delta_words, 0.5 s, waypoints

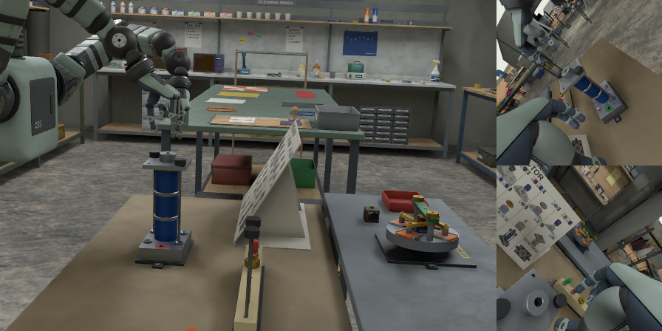R -175 196 1299, 0 100 1, 99 0 -10, 27, tips 13 12 104, 12 67 105, 6 37 62, -8 34 55. L -182 251 1540, 0 100 0, -21 0 98, 52, tips 12 -7 105, 20 -71 105, 5 -71 105, -9 -34 55. Base. Camera 502, 1 21 98, 100 -4 0

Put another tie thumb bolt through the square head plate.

R right 93 down 8 near 171 ccw 1 close 1t500500500i500500500m500500499r500500499 L right 0 open 1t500500500i500499500m500499500r500500500 B500500500
